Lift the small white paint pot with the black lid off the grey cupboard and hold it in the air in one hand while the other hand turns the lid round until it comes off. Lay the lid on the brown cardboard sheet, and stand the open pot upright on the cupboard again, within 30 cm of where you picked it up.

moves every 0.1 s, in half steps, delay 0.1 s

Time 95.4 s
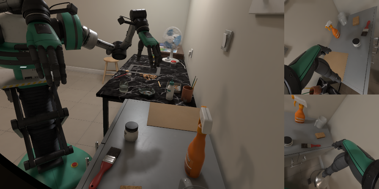C526 R440544367501600500559499419096t515488623i521606624m504606625r487607622l472604602e349521355 L506554446500600501441500581096t515512623i521394624m504394625r487393622l472396602e466559525

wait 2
Ri501500500r500489501l500498501
Ri502500500m501500500r500458494l502476507
Rm502500500r502437467l506446496
Rm502500500r503452448l507440467
Ri501500500l505464455
Rl501491467
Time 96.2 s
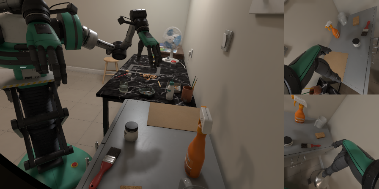C526 R440544367501600500559499419096t515488623i523606624m506606625r490540579l478540584e349521355 L506554446500600501441500581096t515512623i521394624m504394625r487393622l472396602e466559525

Rl500501486
Rr500500498l500501496
Rr500500496l500501497
Li501500500r500511501l500502501
Li502500500m501500500r500542494l502524507
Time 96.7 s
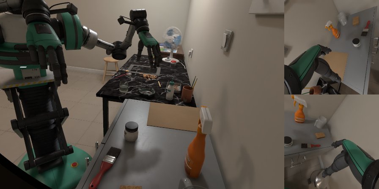C526 R440544367501600500559499419096t515488623i524605624m506606625r490540569l479539561e349521355 L506554446500600501441500581096t515512623i521394624m504394625r487393622l472396602e466559525

Li502500500m502500500r502563467l506554496
Lr503549448l507560467
Ll504536455
Ll501509467
Lr500500496l500499486
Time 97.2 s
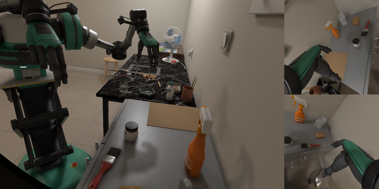C526 R440544367501600500559499419096t515488623i524605624m506606625r490540567l478539560e349521355 L506554446500600501441500581096t515512623i523394624m506394625r490461572l478463569e466559525

Ri500498501 Li500502501r500499495l501499494
R509506503504500495500t500506501i500491501m500494500 L498500497500510500500t500494501i500509501m500506500
R525518507509498489500t500511501i500487501m500488500 L494498492500526500500t500489501i500514501m500512500
R541534510515496483500t500508501i500495500m500488500 L490498485500544500500t500489501i501512500m500512500
R554548511521496478500t500506500i500497500m500495500 L488500479500558500500t500488500i501510500m500512500
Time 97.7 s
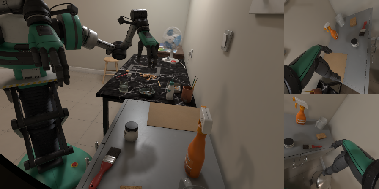C526 R444547368506600504560500420084t515496624i524594626m506597625r490540567l478539560e349525355 L505553445500600501452499588084t515504624i523407626m506403625r490460566l479461559e467558524

R560558512525494473500t500502500i500499500 L487500478499566498500t500495500i500504500m500505500
R558562513524494471500t500510501i500495500m500497500r500501498l501500499 L486498476499568498500t500495500i500503500m500505500
R554564511524496471500t500502500i500499500m500498500r500500499l501500500 L486498476497568500500t500495500
R554566511525496470500t500507500i500498500m500496500r500500499 L486498476498568501500t500485500i499506500m500507499r500499498l500499498
R546560510522496475500t500497500i500501500m501500500r500500501 L486498480500560500500t500497500i500501500m500502500r500499500l500499500e519434499
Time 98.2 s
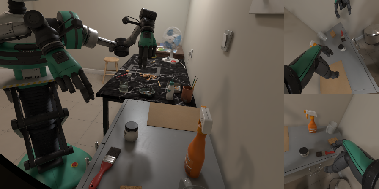C526 R460562372528593526564502423073t515504625i524591626m506592625r490540565l479539559e350540355 L501554439501600500510500599064t515493624i524414626m506413625r490460566l479461559e472549522

R535546508516496481500t500497500m500501500 L490498485500546500500t500502500i500499500r500500501l500500501e512434504
R526536506513498484500 L492498489498536501500t500506500e505418511
R523534506513498484500 L494498492498534501500e493372522
R527540508515498483500 L494498492499536498500
R533548509516498481500 L493498486499542498500
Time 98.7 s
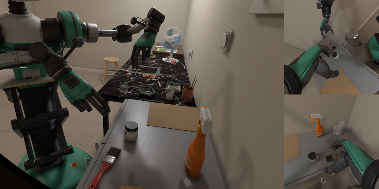C526 R468573374540583538567502425075t515502625i524592626m506592625r490540566l479539560e349548357 L499554436501600500546499589063t515492624i524414626m506414625r490460567l479461560e473528524

R536558509518496477500 L490500482498550501500
R540566511522496475500 L490500478498558501500
R542570515523496474500 L488498476500564500500
R541570517523496474500 L487498478500562500500
R536566521520496476500 L486498480499558498500
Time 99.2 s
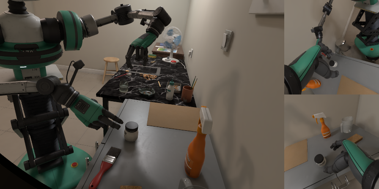C526 R480589378554563555570502429075t515501625i524592626m506593625r490540566l479539560e352564364 L496553430501600500585500553063t515492624i524414626m506414625r490460567l479461560e474503508

R527554518515498480500 L490498485499546498500
R517538515511498485500 L493498490500534500500
R508520509507498493500 L495500496500518500500
R505506504502500496500 L499500498500506500500
hold
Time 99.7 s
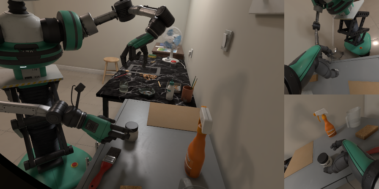C526 R486599382560549563572500431075t515501625i524592626m506593625r490540566l479539560e354568369 L494554427501600499597500523063t515492624i524414626m506414625r490460567l479461560e475500500

hold
R510512508
R521528520t500501500i500498500m500497500
R531542530t500504500i500496500m500495500
R534546535m500495500
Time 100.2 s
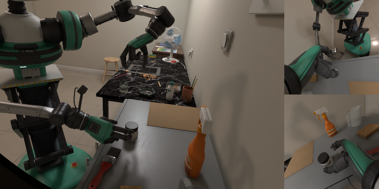C526 R489603384561549563572500431073t515502625i524591626m506591625r490540566l479539560e359569373 L494554427500600499597500523063t515492624i524414626m506414625r490460567l479461560e475500499

R529540528t500503500i500496500m500495500
R522528521t500503500i500496500m500495500
R514518512t500503500i500496500m500495500
R508512509t500503500i500496500m500495500e515490507
Rt500504500i500496500m500495500
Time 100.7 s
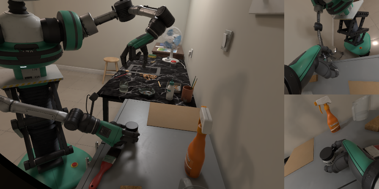C526 R495611391561548563572500430061t515507625i524584626m506583625r490540566l479539560e366569379 L494554427500600499597500523063t515492624i524414626m506414625r490460567l479461560e475500499

Ri500496500m500495500
Rt500504500i500495500m500495500
Rt500499500i500495500m501500500
Ri500495500m500501500
Rt500507500i500497500m500496499r500500499
Rt501523497i499492498m499489497r500500497l500500498
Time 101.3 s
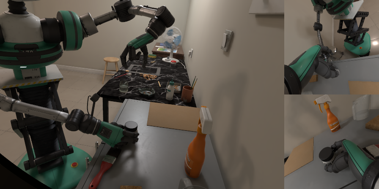C526 R495611391561549563572500430055t515508625i524577626m506579626r490540566l479539560e367568379 L494554427500600499597500523063t515492624i524414626m506414625r490460567l479461560e475500499

Rt502535493i499486497m500484495
Rt503537491i498483496m500483495r500500497l500500497
Rt503537490i498481496m500480494r500500497
R500496500t503537491r500500497l501501498 L498500501500502500500
R501482502r500500497l501501498 L495500496500508500500
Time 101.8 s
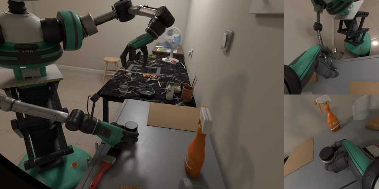C526 R495611391561549563572500430049t515512624i524577625m507577625r490540561l479540556e366568379 L494554427500600499597500523063t515492624i524414626m506414625r490460567l479461560e475501499

R500462503500498500500r500500497l500501498 L493502490500516500500
R499438508500490500500e496466469 L493504486500524500500
R497420517502482499500r500501497l500500498e501450463 L491510484500530500500
R496418532500476500500e503456473 L491516487500532500500
R494426548500472500500l500501498e504468485 L493520490502532499500
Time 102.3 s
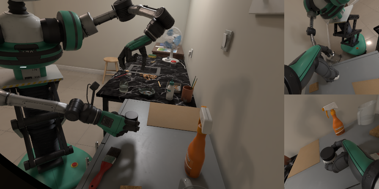C526 R495596395554549569579500439048t515512625i524576625m507577625r491541557l479541553e366561373 L492556423500600499600500501063t515492624i524414626m506414625r490460567l479461560e476499492

R492438562500472500500 L495520493502532499500
R490452573502472499500r499501499l500501499 L497522495500532500500
R487466580502472499500e512490506 L498520497500530500500
R488478581500472500500 L499520498500528500500
R489486568500478500500r500502500 L499522498500520500500
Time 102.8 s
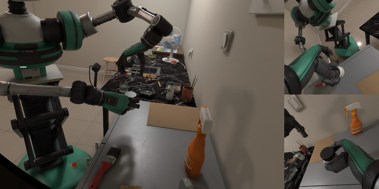C526 R492584414535549580592499460048t515512625i524576625m507577625r490542556l478542551e369557374 L491562422500600500596500472063t515492624i524414626m506414625r490460567l479461560e476500484

R491496550501484502500 L497524500500512500500
R496496525
L500504500
hold
R500500500
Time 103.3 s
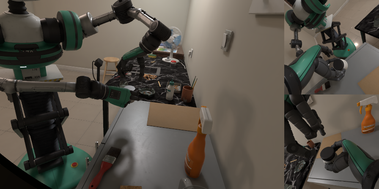C526 R491584421529549583594500467048t515512625i524576625m507577625r490543556l478542551e370558375 L491565422500600500594500467063t515492624i524414626m506414625r490460567l479461560e477501483

L497502500
L495522496
L495542493
L495550493
L497548495t500497500i500502500m500503500
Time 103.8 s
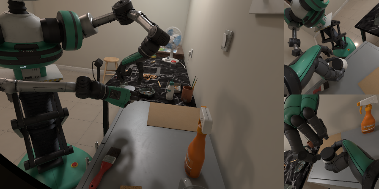C526 R491584421529549583594500467048t515512625i524576625m507577625r490543556l478542551e370558376 L490572421499600500595500467063t515492624i524414626m506414625r490460567l479461560e477504481

L499536498t500495500i500504500m500505500e501506492
L500522500t500495500i500504500
L498510501t500496500i500505500m500505500
Lt500496500i500505500m500505500
Li500505500m501505500
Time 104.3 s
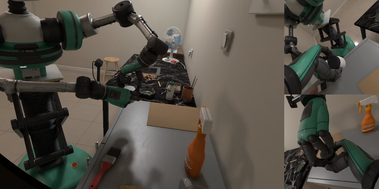C526 R491584421529549583594500467048t515512625i524576625m506577625r490543556l478542551e370558376 L490578421500600500595500467052t515487625i524421626m506421625r490460567l479461560e478505480

Lt500496500i500501500m501500500
Lt500496500i500499500
Lt500499500i500502500m500502500
Lt500488498i499509499m499509498r500500498l500500499
Lt501474494i499516497m499515496r500500497l500500497
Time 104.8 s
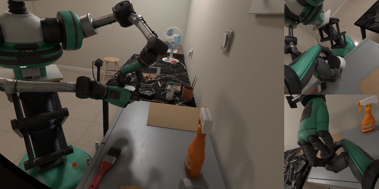C526 R491584421529549583594500467048t516512625i524576625m506577625r490543556l478542551e370558376 L490578421500600500595500467047t516484624i524422626m506422626r490460566l479461559e478505480

L500500500502498499500t502465490i498519496m499519494r500500497
L500498500502484499500t503466490r500500497l501499497
L500498500500468500500t503465489i498520495m500519494r500500497
L500498500498462501500t505465489r500500497l501499498
L500498500498462501500i498519496m500520494r500500497l500500498
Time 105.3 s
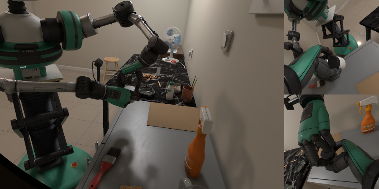C526 R491584421529549583594500467048t515513624i524576625m506577625r490543556l478542551e370558376 L490578421500600501598500482044t512482624i524424625m506423625r490460562l479460555e478505482

L499498498500476500500
R498500501 L499498498500490500500t511465489r500499497l500500498
hold
Lt513465489i496518496m498522493l500499498
L502498499499496498500t514465489r499499498
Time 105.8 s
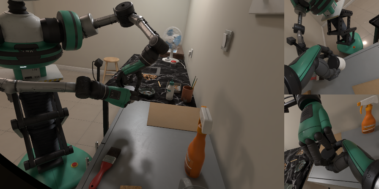C526 R490584421528549583595501468048t513513624i524576625m507578626r490543556l478542551e370558376 L490578421500600501600500495043t509482624i525425625m507422626r491459558l479460552e478505486

Rt507536491 L500498500499490498500
L500498500498484501500
L500498503498480501500t514465489r500498499l500499499e504512524
L501498502500478500500
L500500500500476500500
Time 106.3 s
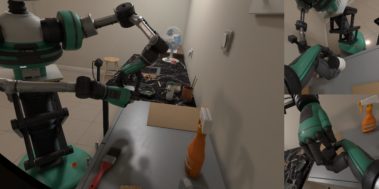C526 R490584421527549583595501469048t513514624i525577625m507578626r490543556l478542551e370558376 L490578421500600500600500506043t510482624i525425625m507422626r490457556l478458551e479507490

Rt509535491i497481496m499478493 L500498500500476500500t516465489
L502498499498476501500
L502498499498476501500
L500500500500482500500t517464488
L500498500500490500500
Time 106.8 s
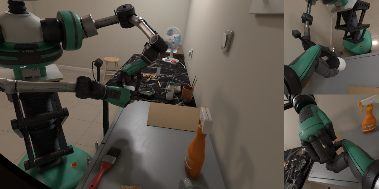C526 R490584421527549583595501469048t513514624i525577626m507579626r490543556l478542551e370558376 L490578421500600500597500522043t512482624i525425625m506422626r490457555l478458550e479507494

Rt509534491m498477492
hold
L500500500500496500500t505464489m500518494
Rt503536491m500481494 L500500503500492500500t498465489m500515495
L498500504500486500500t495465489
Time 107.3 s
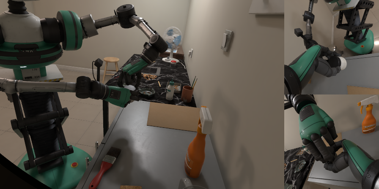C526 R491584422528548583595500468048t519512624i524576626m505576625r490543556l478542551e370558376 L490578421499600500596501527042t527482624i523425625m505427625r490457555l478458550e479508496

R499498496500500500500 L497500502500484500500
Rt501537491 L498500501502484499500t495465489m501515494
hold
L498500501500496500500
Lt497465489m501517494
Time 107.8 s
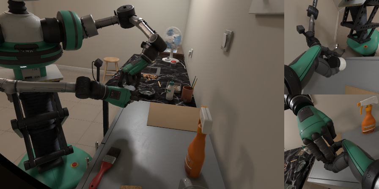C526 R491584421528548583595500468048t518512625i523576626m505576625r490543556l478542551e370558376 L490578421500600500593500537043t521482624i523425625m505425625r490457555l478458550e478508498

Rt501537490i498482496 L498500501
hold
Lt497465489
Rt500537490m501481494 L500500500500484500500
L500500500500456500500
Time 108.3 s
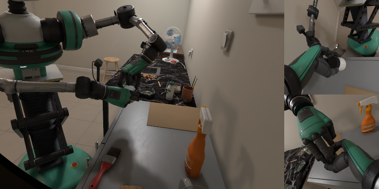C526 R491584421529549583595500467048t517512624i523576626m505576625r490543556l478542551e370558376 L490578421499600500591500541043t518482624i523425625m505424625r490457555l478458550e478508500

L500500500499428498500
L498500501500408497500
L497500500500406500500m500520493
L498500497498418501500
L498500494498442501500t500482496i499509498m500510497
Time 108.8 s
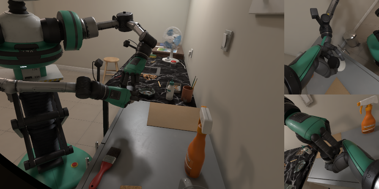C526 R491584421528549583595500468048t515513624i523576626m506577626r490543556l478542551e370558376 L490578422500600501539499592043t515482624i524425625m506423625r490457555l478458550e474519520

R500498503 L498500494498472501500t500499500i500499500m500500501e494528519
Lt501500500m500499500
L500500500500498500500t501500500i500497500m500498500
Lt501500500i500498500m500498499
Lt500501500i500497500m500497500
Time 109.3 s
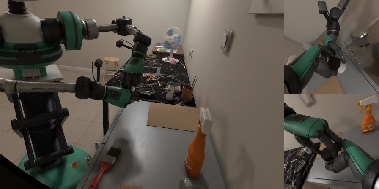C526 R491584421528549583595500468048t515513624i523576626m506577626r490543556l478542551e370558375 L490578421500600500527500596049t515486624i524423625m506421626r490457555l478458550e473522523

L502500503500516500500t500508500i500492500m500492500r500502504l500502503
R500498500 L502498503500544500500i500494500m500492500l500501503
L502496503500570500500t500504500m500492500r500502507l501502506
L503496500500588500500t500499500m500497500r500500504l500501504
L502496499500600500500m500501500r500500504l500500503
